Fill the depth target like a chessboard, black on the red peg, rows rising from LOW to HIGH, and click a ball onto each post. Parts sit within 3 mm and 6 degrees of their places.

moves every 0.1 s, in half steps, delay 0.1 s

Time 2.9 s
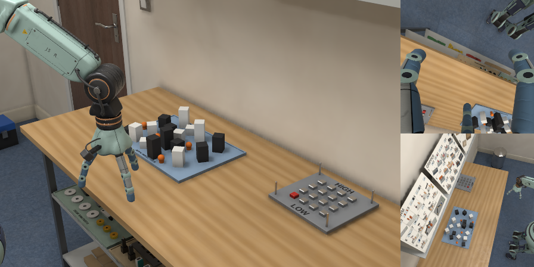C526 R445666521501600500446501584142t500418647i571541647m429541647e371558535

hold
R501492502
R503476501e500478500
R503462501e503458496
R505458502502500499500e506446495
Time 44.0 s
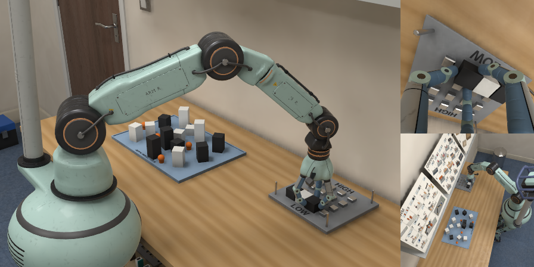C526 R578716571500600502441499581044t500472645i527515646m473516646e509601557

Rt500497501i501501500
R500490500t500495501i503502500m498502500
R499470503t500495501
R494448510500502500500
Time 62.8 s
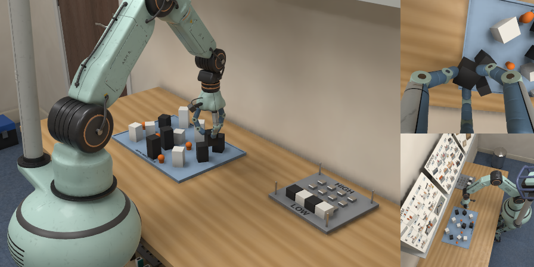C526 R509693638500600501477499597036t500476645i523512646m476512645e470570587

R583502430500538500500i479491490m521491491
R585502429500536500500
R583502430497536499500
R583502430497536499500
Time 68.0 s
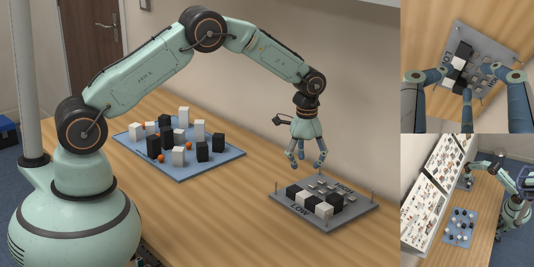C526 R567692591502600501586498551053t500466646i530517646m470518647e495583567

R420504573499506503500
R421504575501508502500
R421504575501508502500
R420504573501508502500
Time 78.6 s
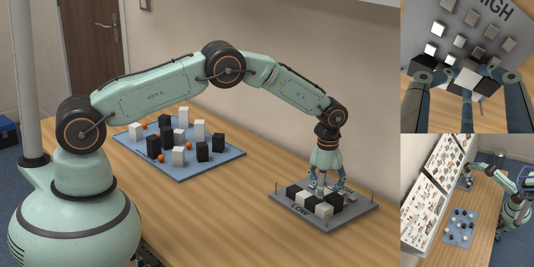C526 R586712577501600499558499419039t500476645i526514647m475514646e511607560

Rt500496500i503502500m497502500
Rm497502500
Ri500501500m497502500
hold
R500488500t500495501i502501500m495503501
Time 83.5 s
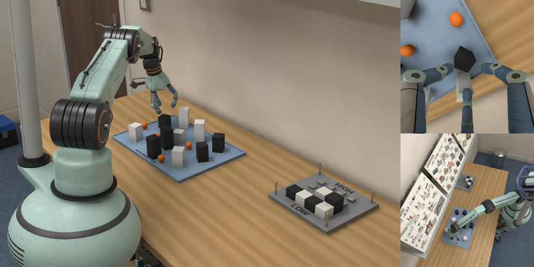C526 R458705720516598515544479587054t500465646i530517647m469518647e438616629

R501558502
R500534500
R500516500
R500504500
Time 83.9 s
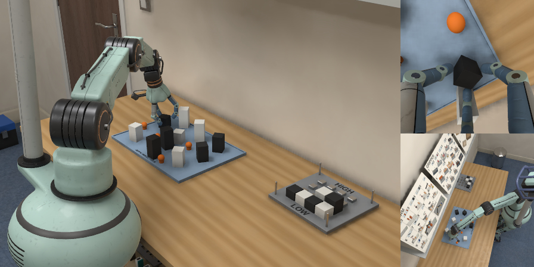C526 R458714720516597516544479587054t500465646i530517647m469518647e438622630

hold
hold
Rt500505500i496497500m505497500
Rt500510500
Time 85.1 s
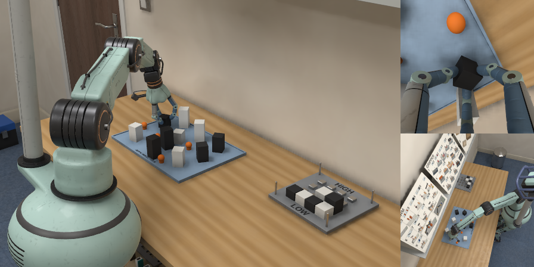C526 R458714720516597516544478587036t500476645i524513646m477513646e439622630

R502458499
R507430492501504502500
R517414480499510503500
R536422460497520504500
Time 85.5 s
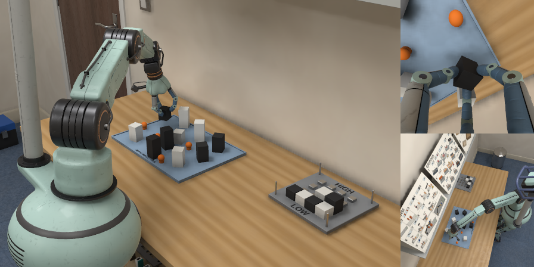C526 R460700719516597516547478586036t500476645i524513646m477513646e440610627

R553442440498530505500
R563462429499534507500
R570478421497536508500
R574490419496536506500
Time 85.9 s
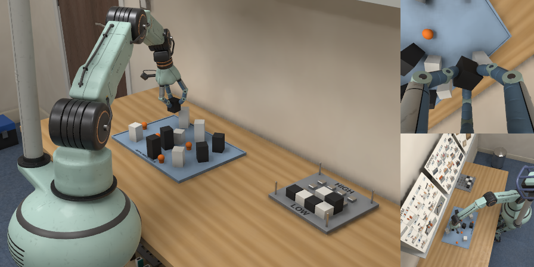C526 R474691704514598512567482572036t500476645i524513646m477513646e447594619

R572496420497536504500
R572500420497536504500
R572504420497536504500
R574504419497536504500
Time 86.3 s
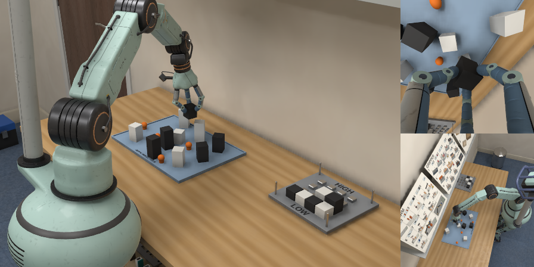C526 R490691686514599507585485551036t500476645i524513646m477513646e455585611

R572504420497536504500
R570504421497536504500i479491490m521491490
R572504420496536502500
R574502419496536502500
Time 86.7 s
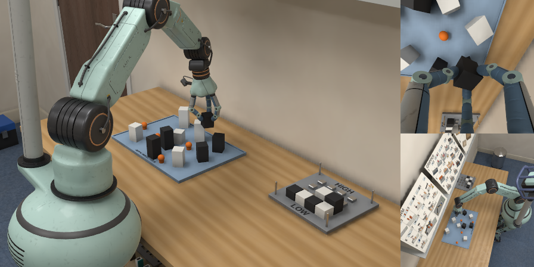C526 R506692668512599502596488526036t500476645i524513646m477513646e463581603

R574504419496536502500
R572504420496536502500
R573504422496536500500
R571504422496536500500
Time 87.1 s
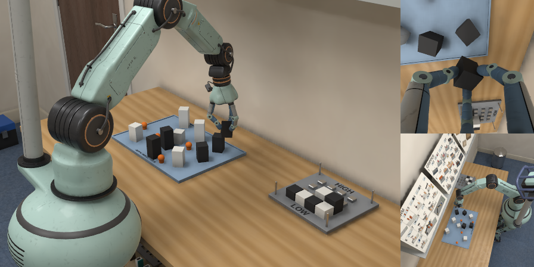C526 R522693650510599497599490499036t500476645i524513646m477513646e472580596

R570504421496536500500
R572504420496536497500
R573504422496536497500
R571504422496536497500
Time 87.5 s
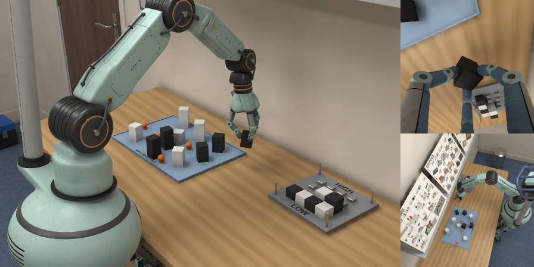C526 R538694632509599492595489472036t500476645i524513646m477513646e480581589

R570504421496534497500
R572504420496534497500
R573504422496536496500
R572504420494536496500
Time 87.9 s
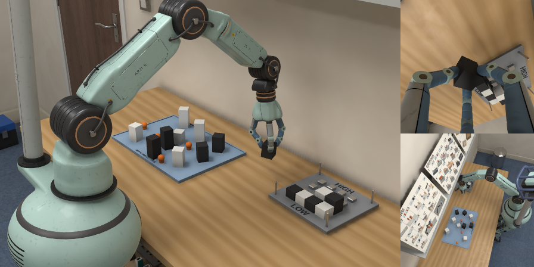C526 R554695614508599487584486448036t500476645i524513646m477513646e489584582

R571506422496534496500
R571508422496534496500
R570512421496534496500
R566514427496530496500
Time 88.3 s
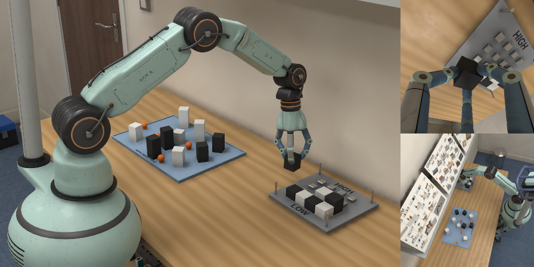C526 R569697597506598482567483428036t500476645i524513646m477513646e498592575

R561514434497524495500
R545512451498514496500
R529508468
R513504487499500498500
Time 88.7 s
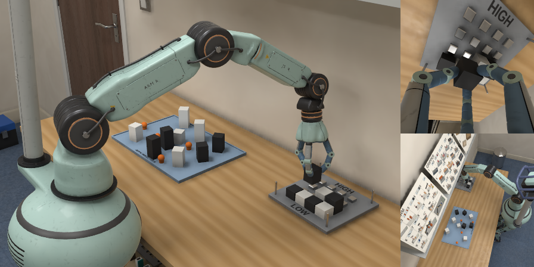C526 R580699585505598480558481421036t500476645i524513646m477513646e504598570

Ri478491490m521492490
R498500501499500498500
R498500501
hold
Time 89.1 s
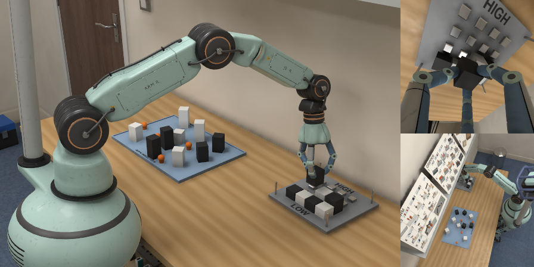C526 R580699585506598480557480421036t500476645i524514646m477513646e504598570

R500504500
R498516501503500501500
R498532501504500500500
R498544501
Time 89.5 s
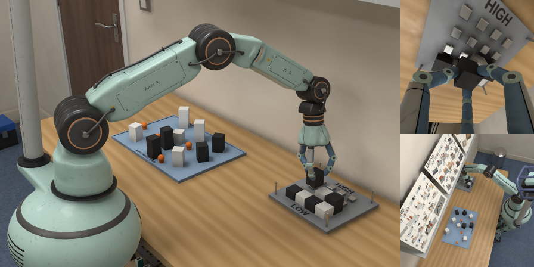C526 R580703585506598481557481420036t500476645i524514646m477513646e504600570

R500546500502500499500
R501536502
R500526500
R500516500
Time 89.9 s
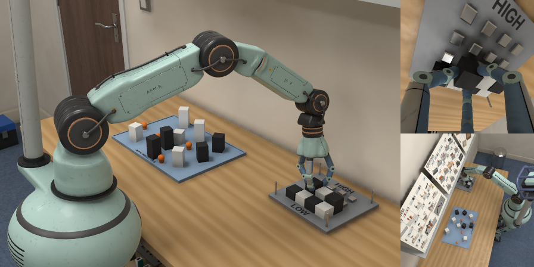C526 R580711585507598482557481420036t500477645i524514646m477513646e506604570

R500516500
R500510500
hold
hold
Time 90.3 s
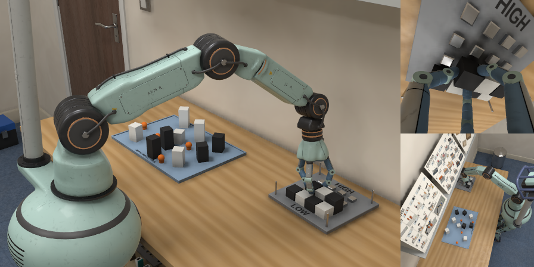C526 R580713585507598482557481420036t500477645i524514646m477514646e507606571

Rt500507497i488495496m511496496
Rt500499500i499500500m501500500
Rt500498500i502501500m498501500
Rt500496500i503502500m497502500
Rm497502500
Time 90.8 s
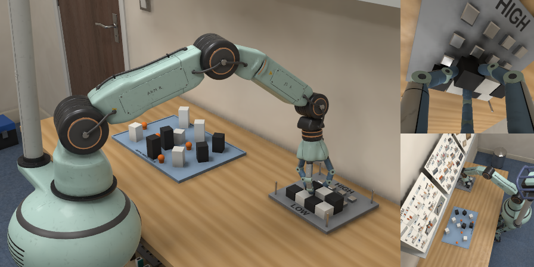C526 R580713585507598482557481420041t500474645i527515646m475515645e507606571

hold
Ri499500500
Rm498501501
R500490500t500495501i502501500m495503501
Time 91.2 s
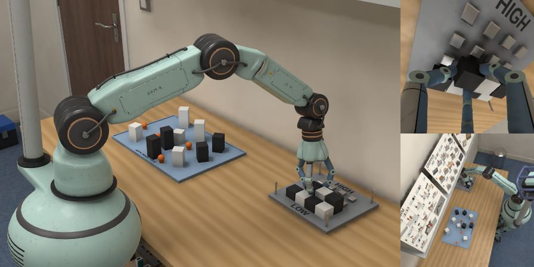C526 R580713585507598482557481420044t500472645i527516646m474516645e507606571

R498470501t500494501m494503501
R485450514501498502500m497501501
R464440536502494504500t500497500
R444446554502490504500
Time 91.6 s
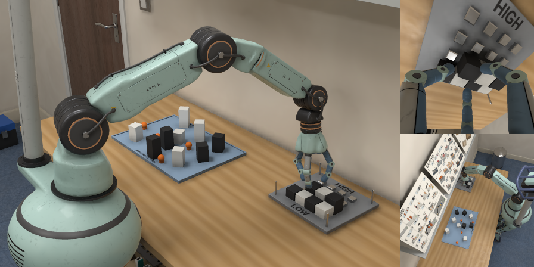C526 R576704589506598483559483421053t500466646i530517646m469518647e503598572

R428464567504488503500
R423482574504486503500
R422492577503486505500
R420496577503488505500
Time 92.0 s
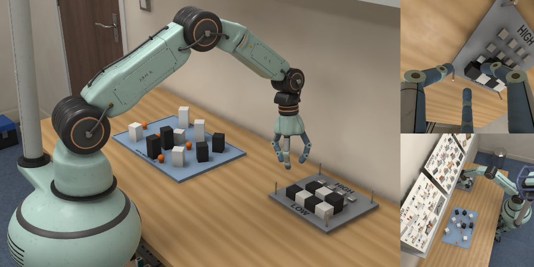C526 R559699605506599485568485428054t500465646i530517646m469518647e493588578

R419496576504488504500
R419496576504486504500
R420496577504486504500
R420496577504488504500
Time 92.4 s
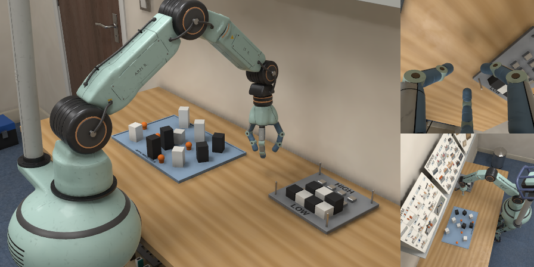C526 R542698622505599489575489434054t500465646i530517646m469518647e485583586

R418496578504488504500
R421496575504486503500
R420496577504486503500
R420498577504486504500
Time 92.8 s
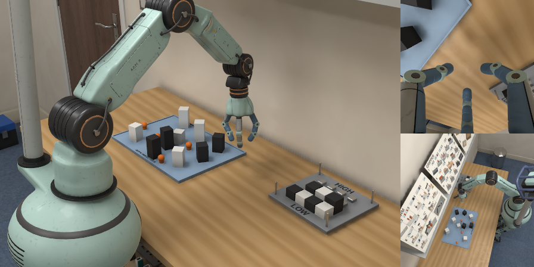C526 R524697639504600492581492442054t500465646i530517646m469518647e476581593

R420498577504486504500
R421496575504486503500
R419496576504486503500
R418496578504488504500
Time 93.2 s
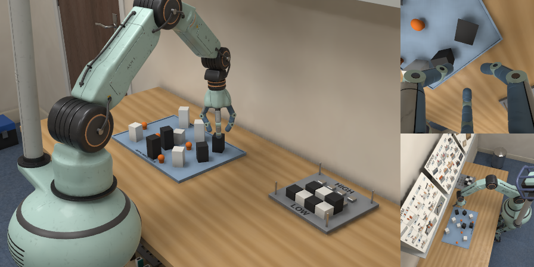C526 R506696656503600494587495451054t500465646i530517646m469518647e467581601

R421498579504488504500
R422500577505486502500
R420504577505486502500
R421508575505486502500
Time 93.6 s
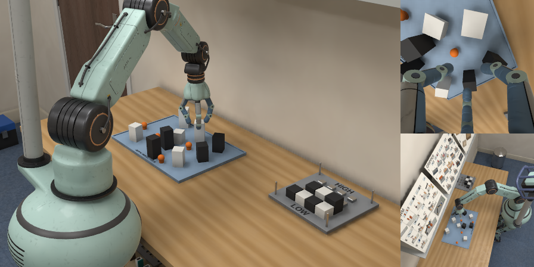C526 R488696673501600498592498460054t500465646i530517646m469518647e459585609

R428512571505488502500
R442514558504492503500
R459510538
R477506520
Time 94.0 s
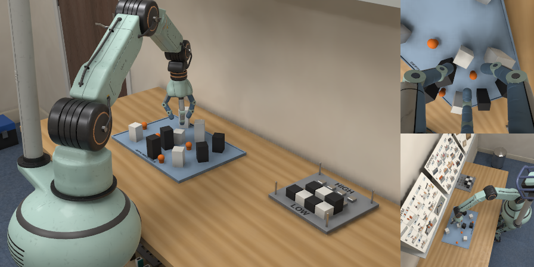C526 R475699686500600499594500466054t500465646i530517646m469518647e453591615

hold
hold
hold
R500518500502500499500
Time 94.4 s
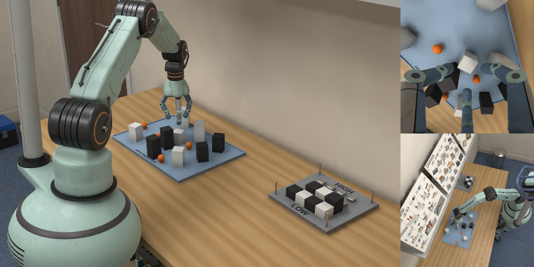C526 R474699687500600500594500466054t500465646i530517646m469518647e452591616

R499536498
R499550498
R500556500
R500546500
